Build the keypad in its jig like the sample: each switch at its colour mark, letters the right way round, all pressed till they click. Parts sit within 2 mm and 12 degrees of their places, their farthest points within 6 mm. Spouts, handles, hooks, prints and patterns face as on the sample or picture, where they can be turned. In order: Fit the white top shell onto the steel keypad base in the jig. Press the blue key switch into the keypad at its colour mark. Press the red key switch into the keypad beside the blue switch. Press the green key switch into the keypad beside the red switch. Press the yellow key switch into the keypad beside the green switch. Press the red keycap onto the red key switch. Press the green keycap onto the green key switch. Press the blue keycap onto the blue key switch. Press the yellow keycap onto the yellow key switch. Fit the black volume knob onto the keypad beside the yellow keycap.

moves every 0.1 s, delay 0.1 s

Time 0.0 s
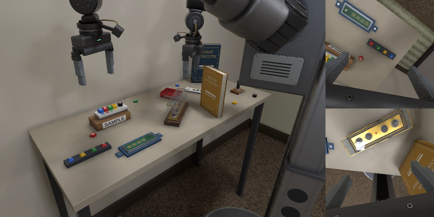C527 R535579488500600500547500588110e550472535 L454558413500600500453500412110e479473359

hold
R500497500 L500497500
R500490500e500490500 L500490500e500490500
R500481500e500481500 L500481500e500481500
R501476500e500476500 L501475500e500475500
R502477500e500478500 L502477500e500477500
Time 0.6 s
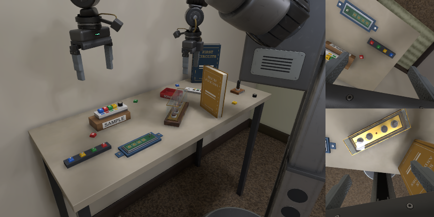C527 R534574488500600500547500588110e551468535 L453553413500600500453500412110e479469359

R501482500e499482500 L501482500e499481500
R500490500 L500491500
hold
hold
hold
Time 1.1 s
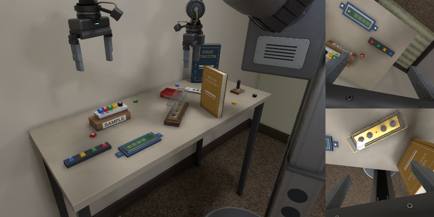C527 R535568488501600500547500588110e550461535 L454548413500600500453500412110e479462359

hold
hold
B500500498
R500500500 B500500490
B500500478
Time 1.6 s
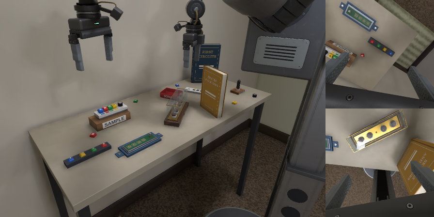C527 R535568488500600500548500588110e551461535 L454548413500600500453500412110e479462359

L500500502 B500500466
B500500456
R502500503 B500500447
L501499502 B500500437
B500500430
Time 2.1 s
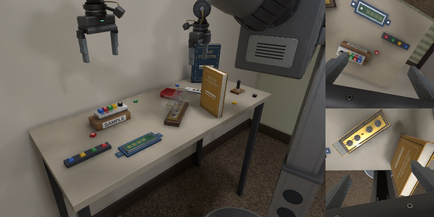C527 R545568499501600500560500580110e565461541 L453548436500600500440500420110e471462376

L501499501 B500500424
B500500421
B500500418
B500500416
B500500417
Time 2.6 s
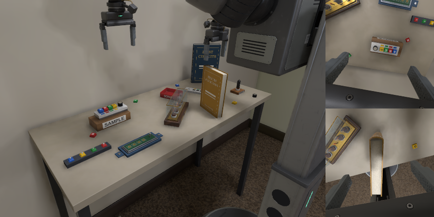C527 R567568514500600500580500560110e597461549 L462548479500600500420500440110e463462415

R501500500 B500500421
B500500424
B500500430
B500500436
B500500447
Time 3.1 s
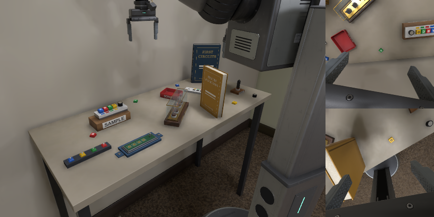C527 R593568522500600500593500536110e632461547 L482547517500600500407500464110e466462456

L499500499 B500500455
B500500466
L498500498 B500500477
R498499499 B500500489
L498500498
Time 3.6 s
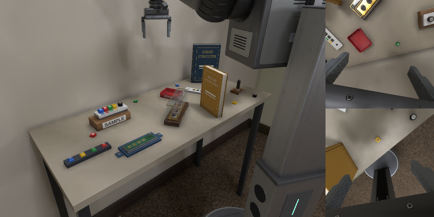C527 R606568523500600500597500524110e650461543 L495547533500600500403500476110e472462477

R498500499
hold
hold
hold
hold
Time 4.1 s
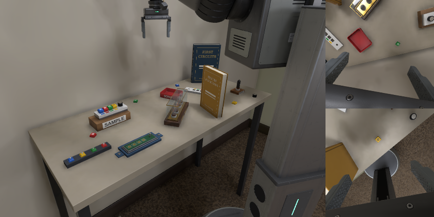C527 R605568523500600500597500524110e650461542 L495548532500600500403500476110e472462477

L501500500500501500500
L501501503500503500500
L502504507500507501500
L504507513500511501500
L507509518500516502500e510508518
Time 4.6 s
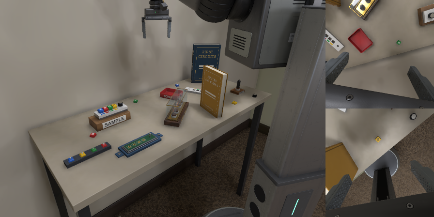C527 R605568523500600500597500524110e650461542 L495548534499600500402499482110e473462479

L511512522500521502500e512511522
L514516526500525502500e516513526
L516519529500529502500e519516529
L520523530500533502500e522519531
L524527531500536502500e525522532
